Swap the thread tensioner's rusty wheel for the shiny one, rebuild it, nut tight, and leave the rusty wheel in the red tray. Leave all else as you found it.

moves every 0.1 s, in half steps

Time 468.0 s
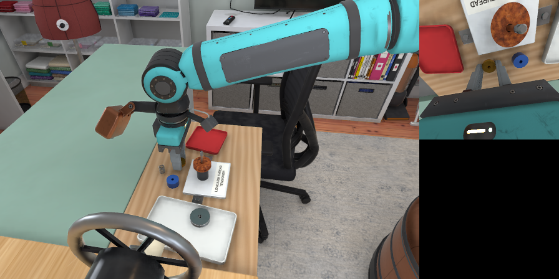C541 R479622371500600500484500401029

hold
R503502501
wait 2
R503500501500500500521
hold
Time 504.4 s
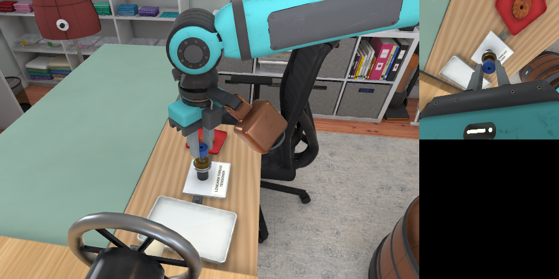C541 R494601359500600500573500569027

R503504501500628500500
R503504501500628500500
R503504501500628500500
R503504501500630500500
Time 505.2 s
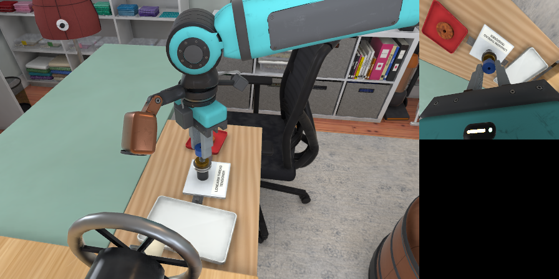C541 R493601359500600500552500415027

R503504501500628500500
R503504501500628500500
R503504501500628500500
R503504501500628500500
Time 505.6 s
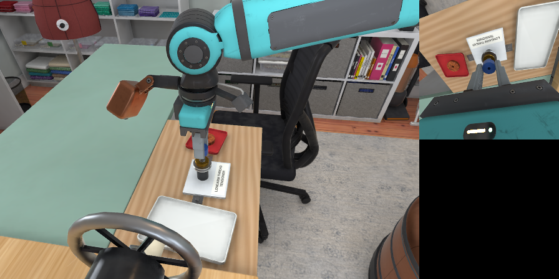C541 R493601359500600500472500404027

R503504501500628500500
R503504501500630500500
R503504501500630500500
R503504501500628500500
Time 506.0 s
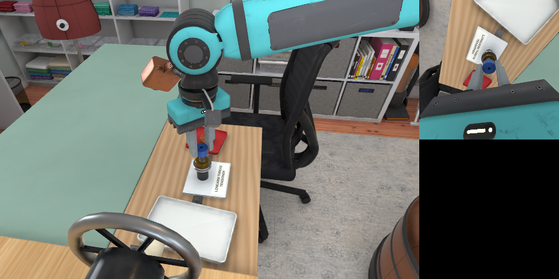C541 R493601359500600500410500457027

R503504501500628500500
R503504501500628500500
R503504501500628500500
R503504501500628500500
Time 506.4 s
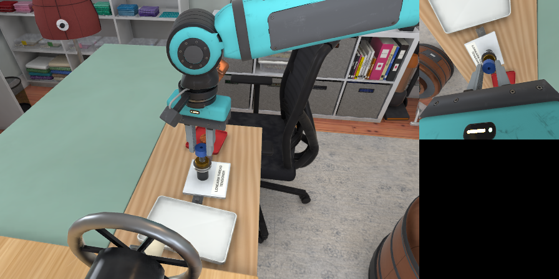C541 R493601359500600500408500538027

R503504501500628500500
R503504501500628500500
R503504501500622500500
R503504501500582500500
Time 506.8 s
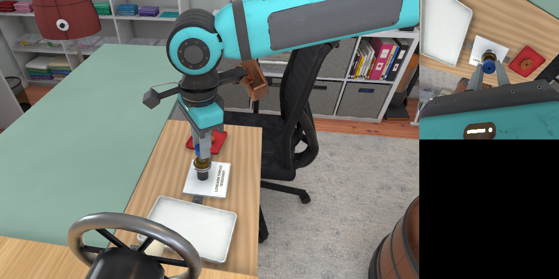C541 R494601359500600500457500590027

R503504501500538500500
hold
R503504501500502500500
hold
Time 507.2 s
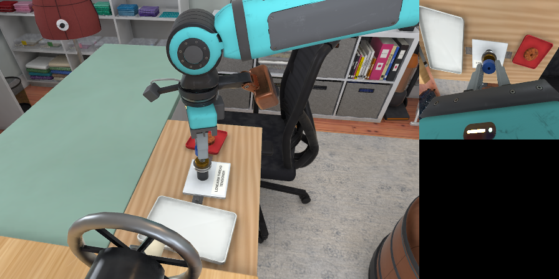C541 R494601359500600500482500598027

R503504501500500500511
hold
hold
hold
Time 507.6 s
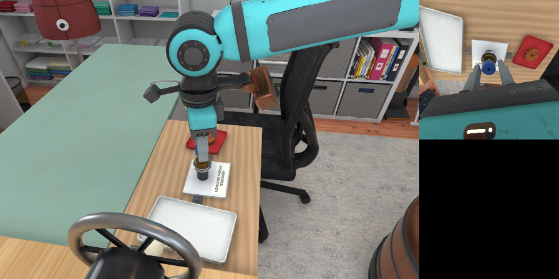C541 R494602359500600500482500598038

R503498501500492500500
R502498499500454500500
R502498499500410500500
R502498499500382500500
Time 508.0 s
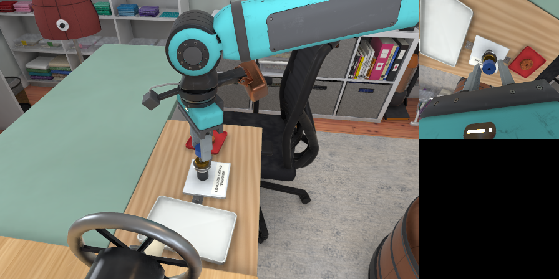C541 R493602359501600500447500585038

R503500501501374502500
R503500501501372502500
R503500501500372500500
R503498501500372500500
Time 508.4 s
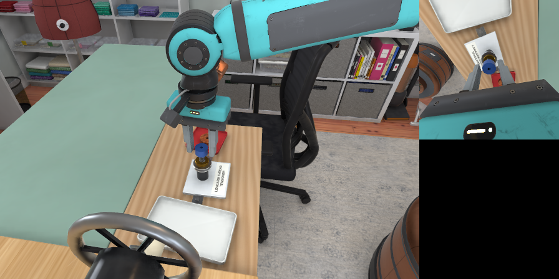C541 R493602359501600500402501517038

R503500501498372501500
R503498501499374503500
R503498501499374503500
R502500499501374502500
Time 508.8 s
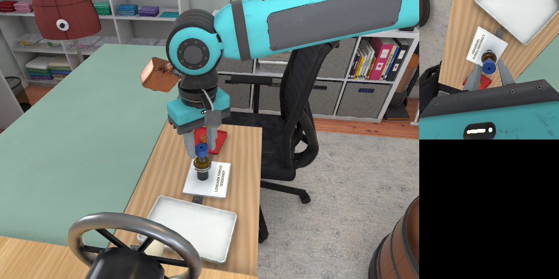C541 R493602359500600500415500447038

R503500501500372500500
R503500501500372500500
R503498501498372501500
R503500501498374501500
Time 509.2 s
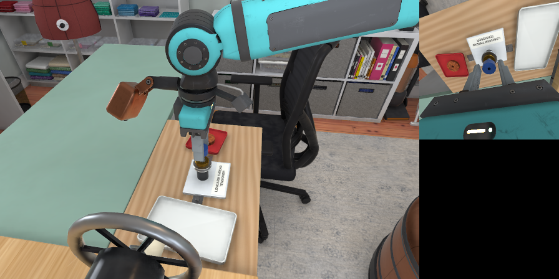C541 R493602359500600500493500400038

R503500501498374501500
R503500501498372501500
R502498499498372501500
R503498501500372500500
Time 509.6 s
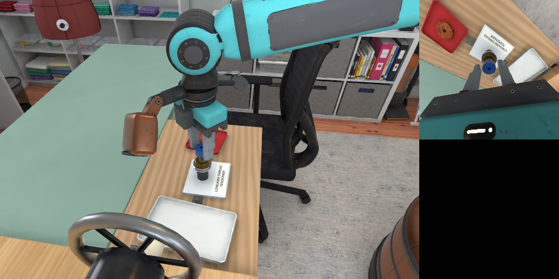C541 R493602359500600500570500428038

R503500501500374500500
R503500501500374500500
R503500501500374500500
R503498501500372500500
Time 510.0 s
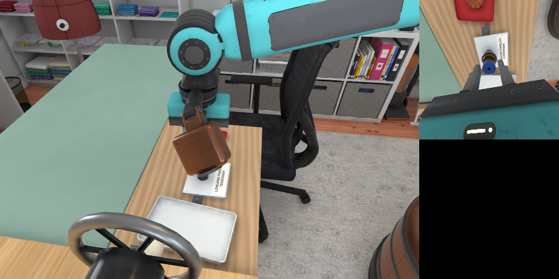C541 R494602359500600500600500503038

R502498499499372498500
R502498499499372498500
R503500501500374500500
R503500501500374500500
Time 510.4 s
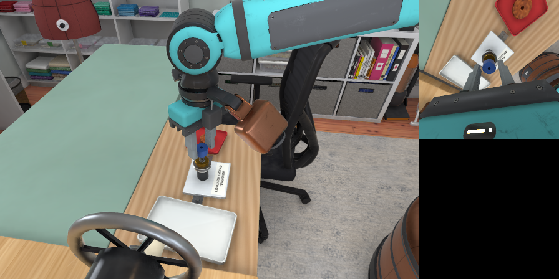C541 R494601359500600500564500576038

R503500501500380500500
R500500500502418499500
hold
hold
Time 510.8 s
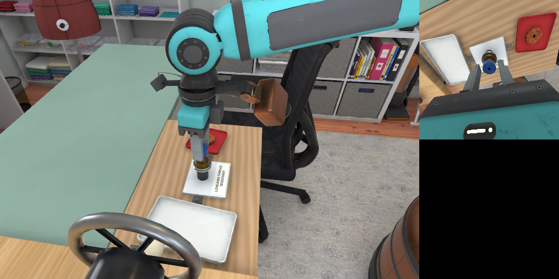C541 R493601359500600500523500597038

R504500500500500500500
hold
hold
R503500501500502500462
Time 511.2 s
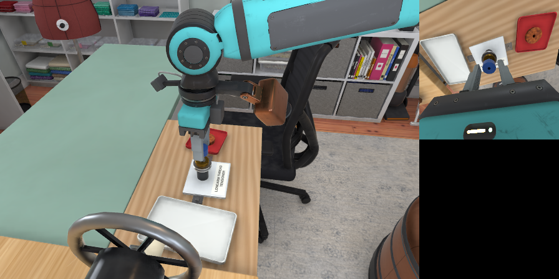C541 R494601359500600500523500597038

hold
hold
hold
R503500501500506500500
R503500501500546500500
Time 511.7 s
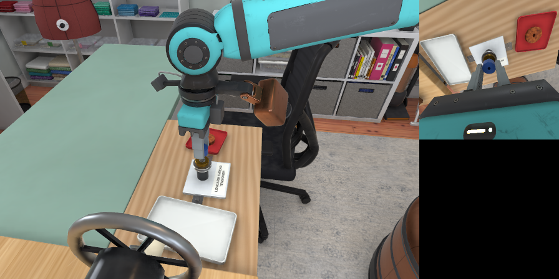C541 R494601359500600500525500597027

R503500501500590500500
R503500501500618500500
R503500501500626500500
R503500501500628500500
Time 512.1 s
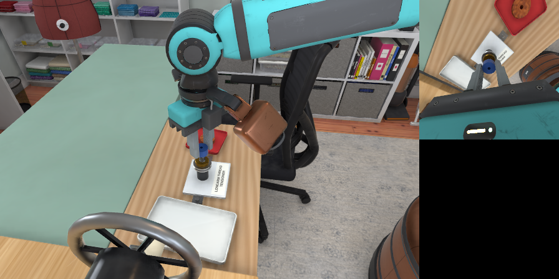C541 R494601359500600500580500560027

R503500501500628500500
R503500501500626500500
R503500501500626500500
R503500501500628500500
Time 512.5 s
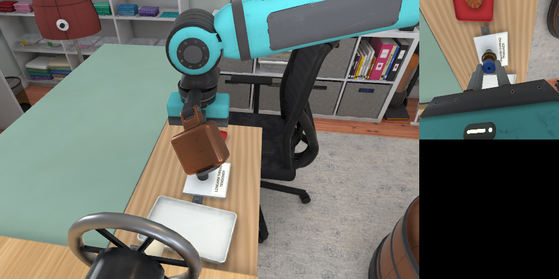C541 R493601359500600500598500481027

R503500501500628500500
R503500501500628500500
R503500501500626500500
R503500501500626500500
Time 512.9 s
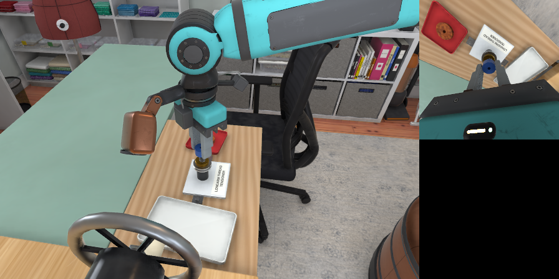C541 R493601359500600500552500414027

R503500501500626500500
R503500501500628500500
R503500501500628500500
R503500501500628500500
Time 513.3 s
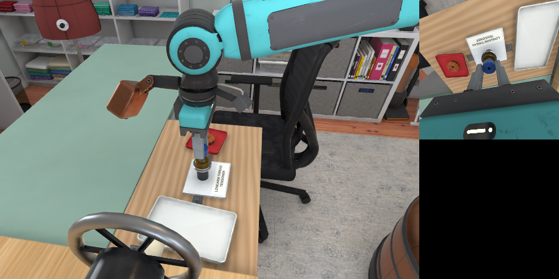C541 R493602359500600500481500402027

R503500501500628500500
R503500501500628500500
R503500501500626500500
R503500501500626500500
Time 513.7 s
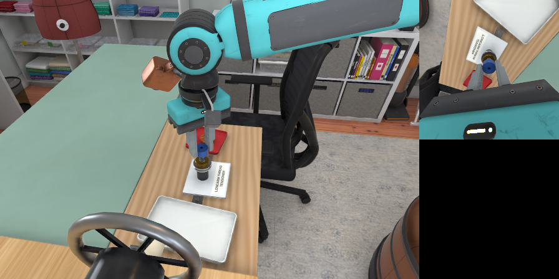C541 R493602359500600500414500449027

R503500501500626500500
R503500501500628500500
R502500499500628500500
R502500499500628500500
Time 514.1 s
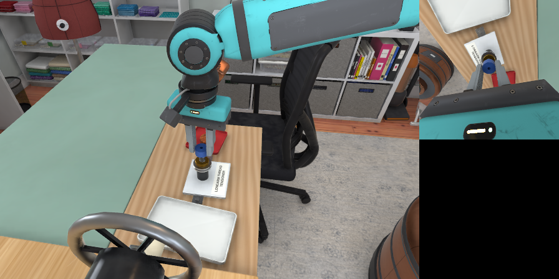C541 R494602359500600500408500539027

R502500499500626500500
R503500501500626500500
R503500501500620500500
R503500501500582500500
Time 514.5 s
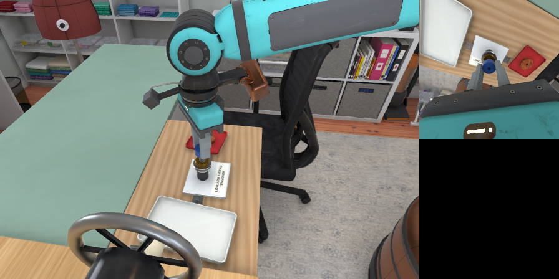C541 R494602359500600500466500594027

hold
R503500501500508500500
hold
hold
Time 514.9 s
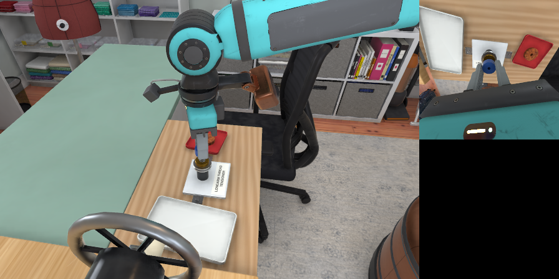C541 R494602359500600500482500598027

R503500501500500500510
hold
hold
hold
R502500499500492500500
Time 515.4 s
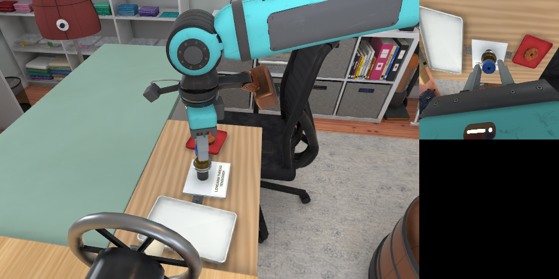C541 R494602359500600500482500598037

R502500499500454500500
R502500499500410500500
R503500501498380501500
R503500501498372501500
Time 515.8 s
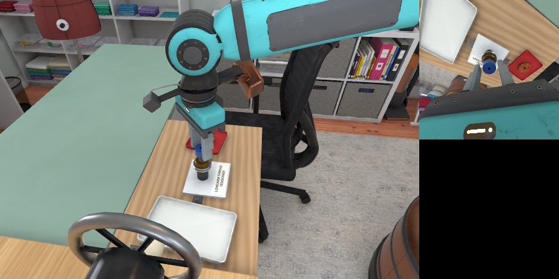C541 R493602359501600500439500579037

R503500501501372502500
R503500501501372502500
R503498501501374502500
R503500501500374500500
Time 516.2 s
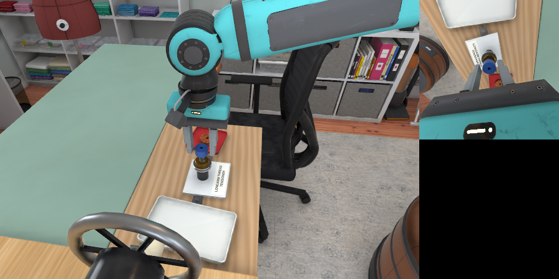C541 R494602359500600500401500517037

R503500501500374500500
R502500499500372500500
R503498501499372503500
R503500501499372503500
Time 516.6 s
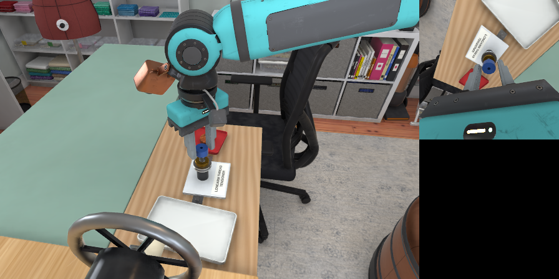C541 R493602359501600500428501431037

R503500501498372501500
R502500499500374500500
R503500501498374501500
R503498501498374501500
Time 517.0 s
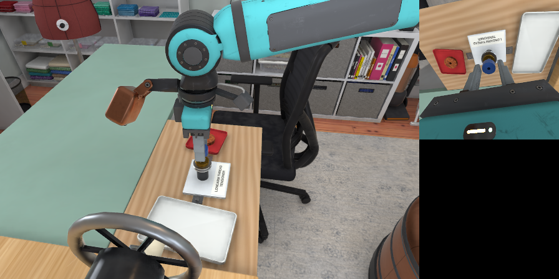C541 R493602359500600500503500400037

R503498501498372501500
R502500499500372500500
R503500501500372500500
R503500501500374500500
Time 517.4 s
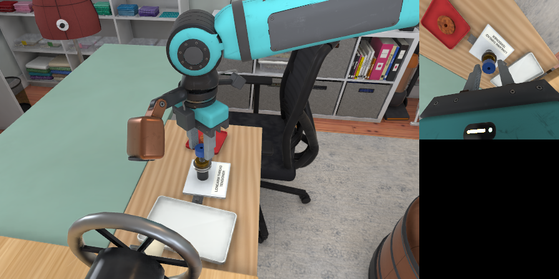C541 R493602359500600500577500436037

R503500501500374500500
R503500501499372498500
R503500501499372498500
R501500502499372498500
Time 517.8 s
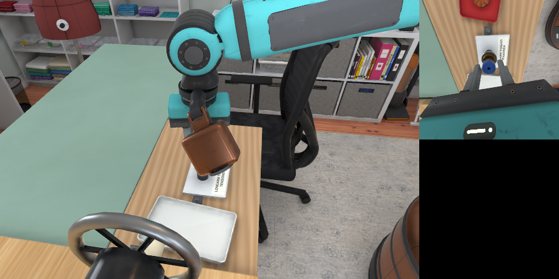C541 R494602359500600500599500514037

R503500501500374500500
R503500501500374500500
R503500501500374500500
R502498499500380500500
